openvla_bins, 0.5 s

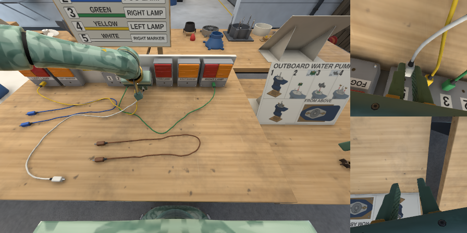R 468 74 320, -3 48 88, -98 17 -12, 30. L -151 -140 582, 0 11 99, -100 0 0, 13. Base. Head 0 53. Camera 426, 0 -60 -80

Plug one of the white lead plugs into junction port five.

128 128 128 128 128 128 69 128 128 128 128 128 128 0 128 128 128 128 128
